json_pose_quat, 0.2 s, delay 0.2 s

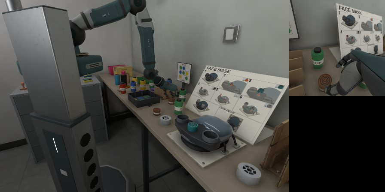R 412 -413 74, 52 2 -85, 4 -100 0, 40, tips 15 9 124, 15 84 125, 6 44 74. Base. Camera -492 -613 420, 85 38 -36, 40 -92 -3
{"arm": {"position": [0.412, -0.413, 0.074], "rotation": [0.004, -0.963, -0.020, -0.270], "gripper": 0.040, "thumb": [0.015, 0.009, 0.124], "index": [0.015, 0.084, 0.125], "middle": [0.006, 0.044, 0.074]}, "base": [0.000, 0.000, 0.000]}

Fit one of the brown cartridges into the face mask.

{"arm": {"position": [0.419, -0.411, 0.062], "rotation": [0.008, -0.963, -0.028, -0.266], "thumb": [0.015, 0.009, 0.125], "index": [0.015, 0.085, 0.125], "middle": [0.006, 0.044, 0.075]}}
